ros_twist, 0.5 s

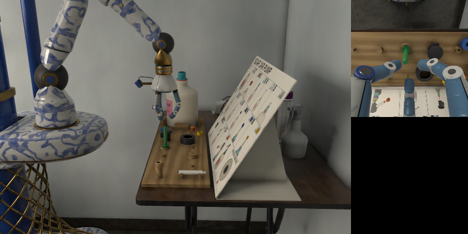R 452 14 137, 0 1 -100, 51 86 1, 32, tips 0 -23 147, 21 12 147, -21 12 146. Base. Camera 545 -1135 476, -5 96 -29, 100 4 -1

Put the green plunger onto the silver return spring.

twist: {linear: {x: -0.004, y: -0.016, z: -0.019}, angular: {x: 0.00, y: 0.00, z: 0.00}}
gripper: {position: 0.032}
thumb: {thumb_x: 0.000, thumb_y: 0.000, thumb_z: 0.000}
index: {index_x: 0.000, index_y: 0.000, index_z: 0.000}
middle: {middle_x: 0.000, middle_y: 0.000, middle_z: 0.000}
cmd_vel: {linear: {x: 0.000, y: 0.000}, angular: {z: 0.000}}
